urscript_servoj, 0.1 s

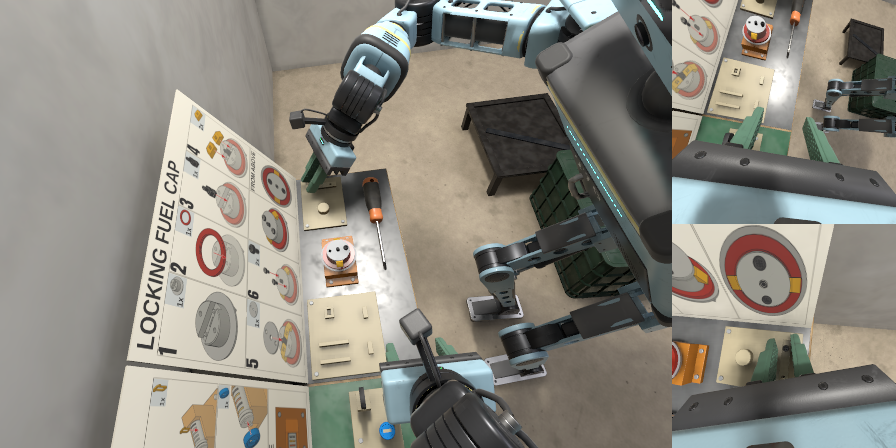R joints 112 47 -78 111 -121 73 48, 602 -182 28, 52 16 -84, 30 -95 0, 20. L joints 108 59 -56 112 -68 84 -37, 474 202 126, -1 -58 -82, -100 1 1, 56. Torso joints 290. Base. Camera 558 311 649, 0 -53 -85, -99 11 -7
servoj([1.9616, 0.8181, -1.3690, 1.9379, -2.1111, 1.2655, 0.8402]) # right
rq_move(209) # right
servoj([1.8902, 1.0298, -0.9852, 1.9588, -1.1889, 1.4587, -0.6457]) # left
rq_move(126) # left
set_torso([0.290])
set_base([0.000, 0.000, 0.0000])

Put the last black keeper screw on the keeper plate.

servoj([1.9629, 0.8181, -1.3680, 1.9380, -2.1095, 1.2670, 0.8396]) # right
rq_move(250) # right
servoj([1.8903, 1.0295, -0.9854, 1.9579, -1.1883, 1.4595, -0.6456]) # left
